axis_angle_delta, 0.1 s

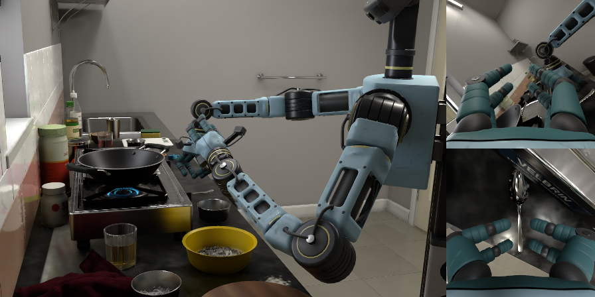R 631 -107 57, 5 16 -99, 95 -32 0, 24, tips 19 -20 109, 19 20 109, -19 20 109, -19 -20 109. L 517 80 263, 63 -69 35, -36 -66 -66, 25, tips 18 21 131, 19 -21 131, -19 -21 131, -19 21 131. Camera 10 1209 493, 36 -91 -22, -93 -37 2

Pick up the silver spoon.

right position: 0.0 0.0 -0.4; gripper: 2.3; thumb: 0.0 0.0 0.0; index: 0.0 0.0 0.0; middle: 0.0 0.0 0.0; ring: 0.0 0.0 0.0
left position: 0.0 0.0 -0.1; gripper: 2.5; thumb: 0.0 0.0 0.0; index: 0.0 0.0 0.0; middle: 0.0 0.0 0.0; ring: 0.0 0.0 0.0
